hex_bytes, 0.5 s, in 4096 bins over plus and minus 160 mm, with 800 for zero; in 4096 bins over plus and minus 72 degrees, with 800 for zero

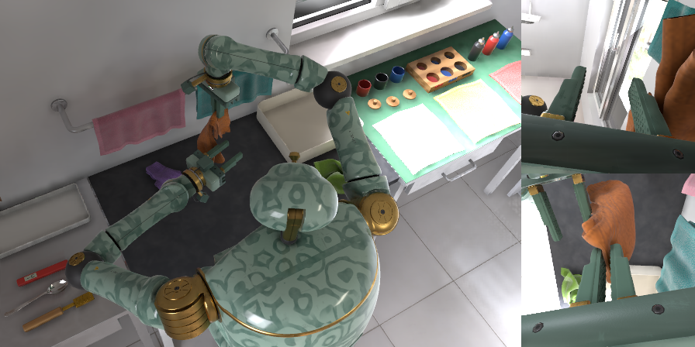R -49 1029 888, 0 100 -1, -71 0 71, 7. L -10 1142 842, 71 -6 70, -70 1 71, 46. Base. Camera 1451, 5 83 56, 100 -6 0

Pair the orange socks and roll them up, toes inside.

84E6FA7F88067FC800EDD800800800800800800948800800800
